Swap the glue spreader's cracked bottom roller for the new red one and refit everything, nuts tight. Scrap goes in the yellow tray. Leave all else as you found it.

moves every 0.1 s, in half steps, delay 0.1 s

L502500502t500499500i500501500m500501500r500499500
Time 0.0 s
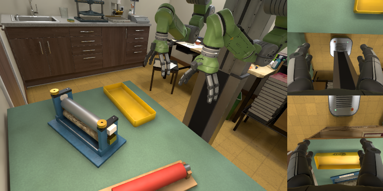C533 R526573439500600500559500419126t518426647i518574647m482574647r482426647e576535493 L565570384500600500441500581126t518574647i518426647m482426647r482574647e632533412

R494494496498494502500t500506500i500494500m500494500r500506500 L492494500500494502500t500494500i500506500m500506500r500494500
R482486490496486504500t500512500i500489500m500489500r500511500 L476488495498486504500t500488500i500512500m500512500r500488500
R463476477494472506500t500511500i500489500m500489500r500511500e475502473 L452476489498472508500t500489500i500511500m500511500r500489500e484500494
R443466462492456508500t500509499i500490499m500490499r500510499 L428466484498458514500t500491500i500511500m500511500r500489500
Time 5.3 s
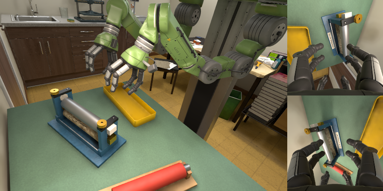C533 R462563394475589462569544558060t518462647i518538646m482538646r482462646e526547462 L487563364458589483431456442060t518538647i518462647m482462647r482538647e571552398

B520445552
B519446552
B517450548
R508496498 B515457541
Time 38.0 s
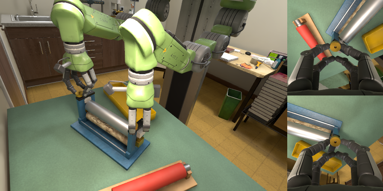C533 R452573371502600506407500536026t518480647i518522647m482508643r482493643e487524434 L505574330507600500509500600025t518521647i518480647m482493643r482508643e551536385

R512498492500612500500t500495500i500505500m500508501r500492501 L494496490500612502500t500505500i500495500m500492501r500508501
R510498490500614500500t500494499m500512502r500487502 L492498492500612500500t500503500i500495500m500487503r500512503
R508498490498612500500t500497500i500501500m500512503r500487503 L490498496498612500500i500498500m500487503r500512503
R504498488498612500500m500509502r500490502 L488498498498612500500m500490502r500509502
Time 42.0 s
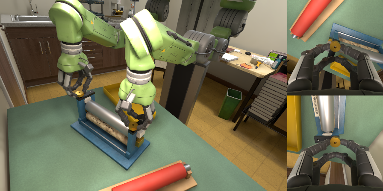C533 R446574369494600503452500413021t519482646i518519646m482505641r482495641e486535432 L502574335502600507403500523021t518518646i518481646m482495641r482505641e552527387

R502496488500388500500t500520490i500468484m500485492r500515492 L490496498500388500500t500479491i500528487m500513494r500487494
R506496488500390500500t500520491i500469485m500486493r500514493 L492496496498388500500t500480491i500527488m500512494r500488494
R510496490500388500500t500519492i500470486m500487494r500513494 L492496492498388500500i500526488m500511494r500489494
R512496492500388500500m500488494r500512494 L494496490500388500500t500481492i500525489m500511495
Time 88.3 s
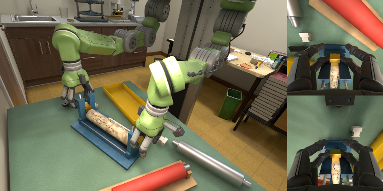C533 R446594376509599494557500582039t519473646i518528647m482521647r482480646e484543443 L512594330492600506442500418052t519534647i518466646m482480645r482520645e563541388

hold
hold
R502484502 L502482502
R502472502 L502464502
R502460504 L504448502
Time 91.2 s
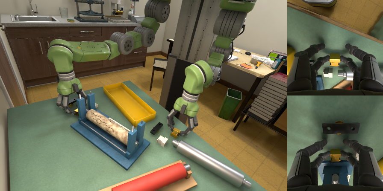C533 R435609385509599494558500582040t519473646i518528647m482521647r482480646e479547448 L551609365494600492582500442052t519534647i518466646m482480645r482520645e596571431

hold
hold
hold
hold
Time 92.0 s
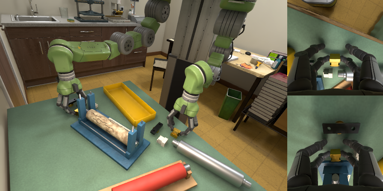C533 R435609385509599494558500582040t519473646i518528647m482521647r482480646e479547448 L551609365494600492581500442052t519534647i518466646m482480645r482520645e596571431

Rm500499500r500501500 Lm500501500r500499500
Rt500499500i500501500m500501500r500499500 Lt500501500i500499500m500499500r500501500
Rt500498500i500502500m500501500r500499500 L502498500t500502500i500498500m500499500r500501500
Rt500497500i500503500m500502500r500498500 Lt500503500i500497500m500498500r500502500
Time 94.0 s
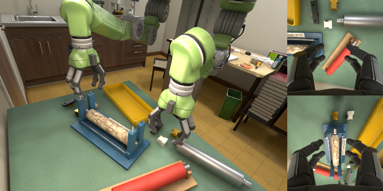C533 R461571366503600498558500581060t519462647i518538647m482537647r482462647e492527435 L526578328499600499581500442058t519537647i518463646m482464646r482536646e568539390

R577550450502500504500 L463454445500500500500
R555540467 L473466463
R537528481 L483478478
R518512494 L492488492498500500500
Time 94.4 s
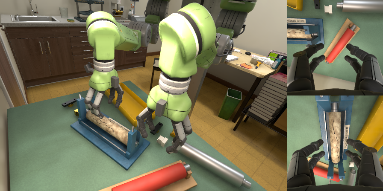C533 R477581354500600500558500582060t519462647i518538647m482537647r482462647e500531428 L518569315500600501582500442058t519537647i518463646m482464646r482536646e560523378

L498494500
R500498506500500500500 L500498504
hold
hold
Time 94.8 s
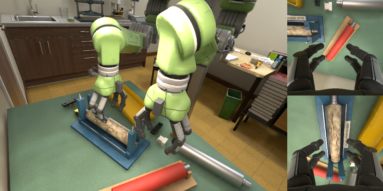C533 R479582353500600500558500582060t519462647i518538647m482537647r482462647e502531427 L517567314500600500582500442058t519537647i518463646m482464646r482536646e559521377

R500500504
hold
hold
hold
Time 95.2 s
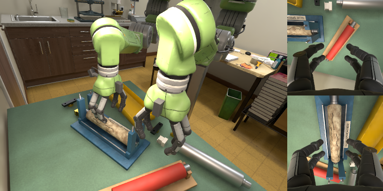C533 R479583353500600500558500582060t519462647i518538647m482537647r482462647e501531427 L517567314500600500582500442058t519537647i518463646m482464646r482536646e559521377

hold
R500498506 L502498506
R498498506 L502498508
hold
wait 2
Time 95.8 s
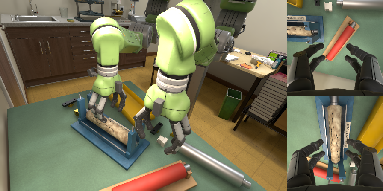C533 R479583353500600500558500582060t519462647i518538647m482537647r482462647e501531427 L517567314500600500582500442058t519537647i518463646m482464646r482536646e559521377

R502512506
R500528506
R500546504
R500552504
R500550504
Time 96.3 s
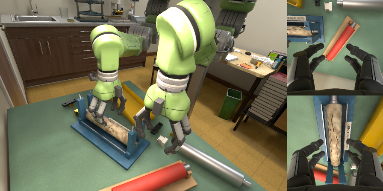C533 R479588353500600500558500582060t519462647i518538647m482537647r482462647e501535427 L517567314500600500582500442058t519537647i518463646m482464646r482536646e559521377

R500542504
R500532504
R502526506
R502514504
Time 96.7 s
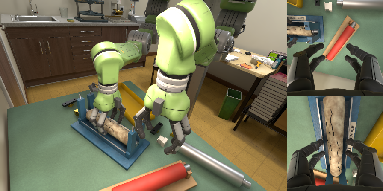C533 R479598353500600500558500582060t519462647i518538647m482537647r482462647e501539427 L517567314500600500582500442058t519537647i518463646m482464646r482536646e559521377

hold
hold
R500498506
hold
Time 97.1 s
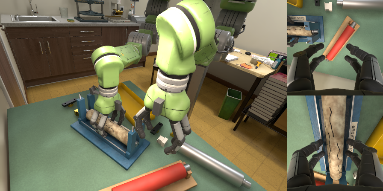C533 R479600353500600500558500582060t519462647i518538647m482537647r482462647e502540428 L517567314500600500582500442058t519537647i518463646m482464646r482536646e559521377

Rt500503500i500497500m500497500r500503500
Rt500508500i500491500m500491500r500508500
Rt500512500i500488500m500488500r500512500
Rt500512500i500488500m500488500r500512500
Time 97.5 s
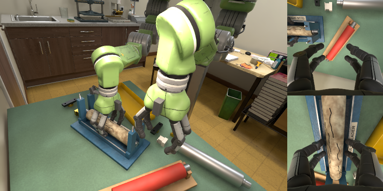C533 R479600353500600500558500582054t519465647i518535647m482535647r482465647e502541428 L517567314500600500582500442058t519537647i518463646m482464646r482536646e559521377

Rt500510497i500485496m500485496r500515496
Rt500522491i500467486m500467486r500532487
R502494504t500534483i500452472m500452472r500547473
R500478504t500534484
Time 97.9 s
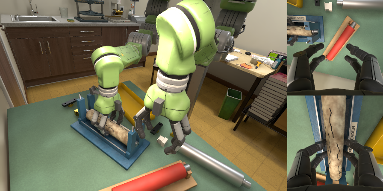C533 R479600353500600500558500582037t519473646i518527646m482526646r482473646e502541428 L517567314500600500582500442058t519537647i518463646m482464646r482536646e559521377

R500460504t500534484m500453473r500547473
R500442504
R502432504r500546474
R502430504
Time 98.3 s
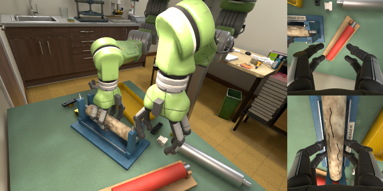C533 R479595353500600500557500582037t519474646i518526646m482526646r482474646e502539428 L517567314500600500582500442058t519537647i518463646m482464646r482536646e559521377

R502434504
R500432504500502500500
R500426504
R502428508
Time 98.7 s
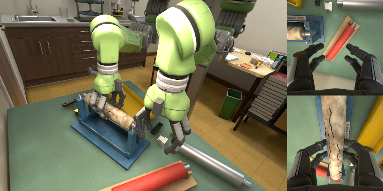C533 R479579353500600500558500581037t519474646i518526646m482526646r482474646e501531427 L517567314500600500582500442058t519537647i518463646m482464646r482536646e559521377

R504436516500502500500 L502496506
R507456532500506500500
R511476550500508500500
R516494574500510500500
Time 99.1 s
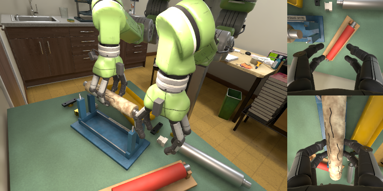C533 R479569356500600500560501580037t519474646i518526646m482526646r482474646e502525429 L517567314500600500582500442058t519537647i518463646m482464646r482536646e559521377

R522506595500514500500
R525524607502516498500e522542585
R525540611502518498500e524542591
R525556611502518500500e525550599
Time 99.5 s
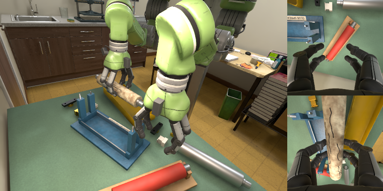C533 R484572376500600499568501573037t519474646i518526646m482526646r482474646e506534444 L517567314500600500582500442058t519537647i518463646m482464646r482536646e559521377

R525566611502518500500
R523568605504516498500
R522560593504514498500
R516544570502512498500
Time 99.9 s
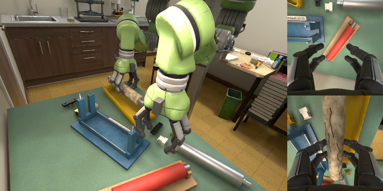C533 R489584395499600499576501565037t519474646i518526646m482526646r482474646e512546466 L517567314500600500582500442058t519537647i518463646m482464646r482536646e559521377

R511528548502508500500
R507512526
R504504510
hold
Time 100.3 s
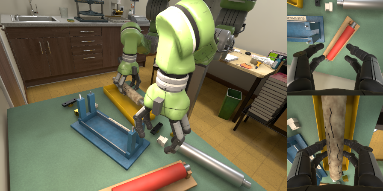C533 R491591406499600499580501560037t519474646i518526646m482526646r482474646e515552476 L517567314500600500582500442058t519537647i518463646m482464646r482536646e559521377

hold
hold
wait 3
R502496500
hold
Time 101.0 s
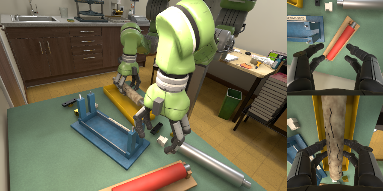C533 R491591406500600500580500561037t519474646i518526646m482526646r482474646e515552476 L517567314500600500582500442058t519537647i518463646m482464646r482536646e559521377

hold
hold
R504512502500502500500
R506530502500504500500
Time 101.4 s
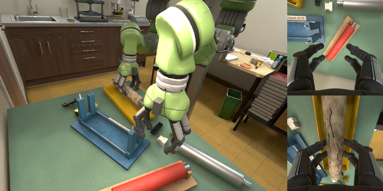C533 R491591406500600500580500561037t519474646i518526646m482526646r482474646e515552476 L517567314500600500582500442058t519537647i518463646m482464646r482536646e559521377

R506548502500504500500
R504552502
R502548502
R500536502
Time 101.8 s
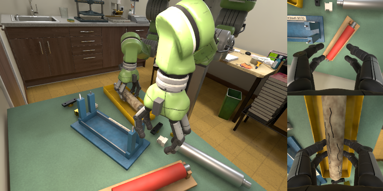C533 R492601406500600500581500559037t519474646i518526646m482526646r482474646e516559477 L517567314500600500582500442058t519537647i518463646m482464646r482536646e559521377

R500516502
R502502502
R502494502
hold
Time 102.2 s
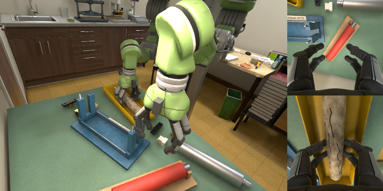C533 R492607406500600500581500559037t519474646i518526646m482526646r482474646e516563477 L517567314500600500582500442058t519537647i518463646m482464646r482536646e559521377

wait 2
R500498502t500518494i500474490m500473490r500526490 Lt500502500i500499500m500498500r500502500
Rt500501500i500499500m500499500r500501500
Rt500499500i500501500m500501500r500499500 Lt500501500
Rt500499500i500501500m500501500r500499500
Rt500499500i500501500m500501500r500499500
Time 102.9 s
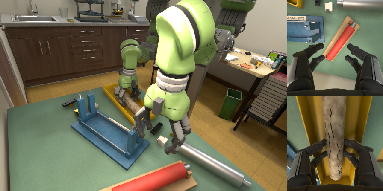C533 R492606406500600500581500559041t519472646i518529646m482529647r482471646e516563477 L517567314500600500582500442060t519538647i518463646m482463646r482537646e559521377

R502496502t500498500i500502500m500502500r500499500 L502500502500502500500
R502482502500502500500t500497500i500503500m500503500r500497500e496502492 L502512500496510498500e498496496
R498466502 L500528496492520496500e496518508
R486450496500508500500m500502500 L496550492486534494500
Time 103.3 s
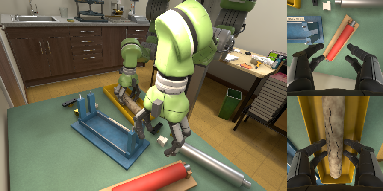C533 R492604405500600500581500558046t519469646i518531646m482531647r482469646e516563477 L517569313501600498579498438060t519538647i518462646m482462646r482537646e559521377

R474442489500514498500i500501500m500502500 L496568486482546490500
R458444481500524500500t500499500i500501500r500499500 L496578484480552485500
R443448474500532500500 L494574484480550483500
R427442468500542500500 L496556488486540488500
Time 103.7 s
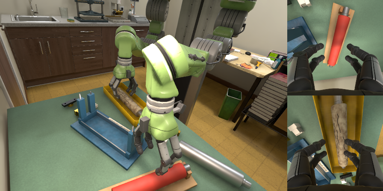C533 R485593402500600500588500547049t519468646i518532646m482533647r482468646e513556472 L516584310507599485553484417060t519538647i518462646m482462646r482537646e558531380

R417434462500548500500 L498538494490526492500
R413432460500552500500 L500516498494512496500
R411432460500552502500
R407436458498554502500
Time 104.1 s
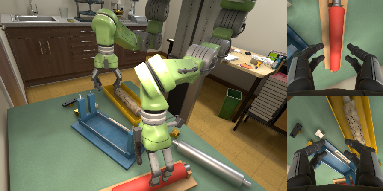C533 R467580394501600501599499513049t519467646i518532646m482533647r482467646e503545460 L515591307509597478538476411060t519538647i518462646m482462646r482537646e557537383

R403442455498556502500
R399456453498558502500e432432440 Le498498496
R399468453498558502500
R407482456498554502500
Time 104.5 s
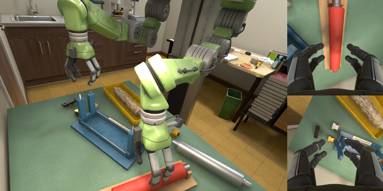C533 R446569384501600501596499472049t519467646i518532646m482533647r482467646e489531447 L515591307509597478538476411060t519538647i518462646m482462646r482537646e557537383

R421494462498546502500
R443498472496534504500
R464498483496522504500
R484500494
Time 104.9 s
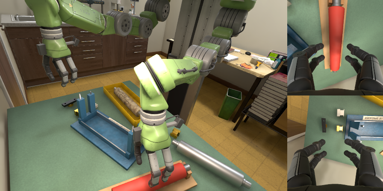C533 R431567377501600501583500445049t519467646i518532646m482533647r482467646e476523437 L515591307509597478538476411060t519538647i518462646m482462646r482537646e557538383

hold
hold
hold
R504498504500500500500
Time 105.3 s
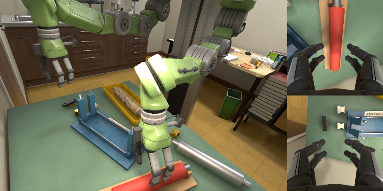C533 R429567376500600500582500443049t519467646i518532646m482533647r482467646e475522436 L516591308509597478538476411060t519538647i518462646m482462646r482537646e557538383

R504498504
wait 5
L504498502
hold
hold
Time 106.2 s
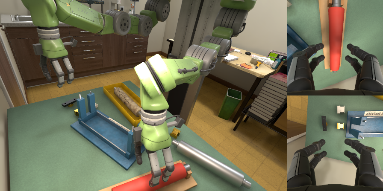C533 R429567376500600500582500443049t519467646i518532646m482533647r482467646e475522436 L516591307509597478538476411060t519538647i518462646m482462646r482537646e557538383

hold
L504512500
L506528494
L508540492
L508540492
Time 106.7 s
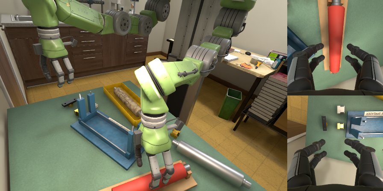C533 R429567376500600500582500443049t519467646i518532646m482533647r482467646e475522436 L516594307509597478538476411060t519538647i518462646m482462646r482537646e557538382

L508536494
L506530498
L504514500
hold
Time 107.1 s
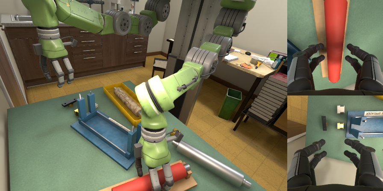C533 R429567376500600500582500443049t519467646i518532646m482533647r482467646e475522436 L517601305510597478538476411060t519538647i518462646m482462646r482537646e558539381

L504498504
hold
Lt500497499i500503500m500503500r500497500
Lt500491499i500508500m500508500r500492500
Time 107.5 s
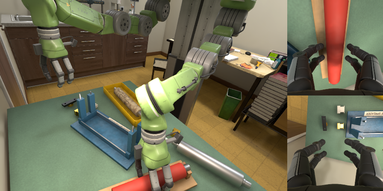C533 R429567376500600500582500443049t519467646i518532646m482533647r482467646e475522436 L517603304509597478538476411060t519538647i518462646m482462646r482537646e558540381

Lt500488500i500512500m500512500r500488500
Lt500489500i500512500m500512500r500488500
Lt500491498i500514497m500514497r500486497
Lt500479492i500532488m500531488r500470488
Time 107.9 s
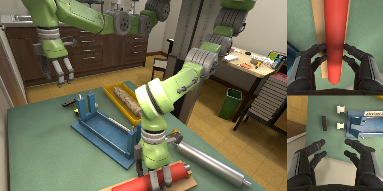C533 R429567376500600500582500443049t519467646i518532646m482533647r482467646e475522436 L517603304509597478538476411040t519527647i518471647m482471647r482528647e558540381

Lt500466483i500548473m500548473r500454473
Lt500465482i500549471m500549471r500452471
L502492504t500467483m500548472r500454473
L502474504
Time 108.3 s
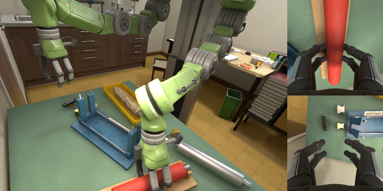C533 R429567376500600500582500443049t519467646i518532646m482533647r482467646e475522436 L517603304509597478538476411036t519525645i518473646m482473646r482525645e558540381

L502452504m500549471r500454473
L502424504500502500500t500467484i500549471
L502404506500504498500
L496402512502508498500
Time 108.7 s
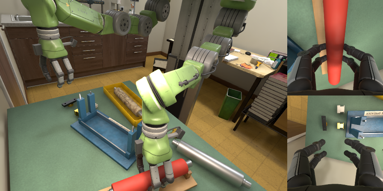C533 R429567376500600500582500443049t519467646i518532646m482533647r482467646e475522436 L517596304509597478538476410036t519525645i518473646m482473646r482525645e558538381

L487412522504514498500
L477424537506520498500
L465432551508528498500
L450436569512538496500
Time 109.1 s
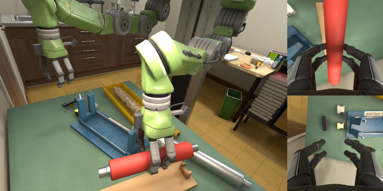C533 R429567376500600500582500443049t519467646i518532646m482533647r482467646e475522436 L514578308509598480529478407036t519525645i518473646m482473646r482525645e556530382

L438434582514546496500
L429446596516552496500
L423462602516554498500
L423480604516556500500e463484531
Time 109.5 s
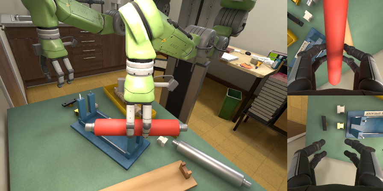C533 R429567376500600500582500443049t519467646i518532646m482533647r482467646e475522436 L502566324506599486497487401036t519525645i518473646m482473646r482525645e551521388

L425490600514554502500
L436498586512548502500
L448502571510540502500
L465522555508532502500
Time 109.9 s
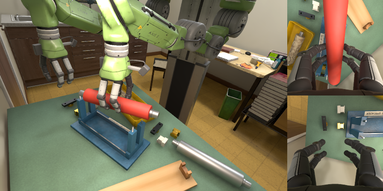C533 R429567376500600500582500443049t519467646i518532646m482533647r482467646e475522436 L485565344502600495460496408036t519525645i518473646m482473646r482525645e544519395

L477540541506524502500
L487544524504514502500
L498538510502508502500
L504520504
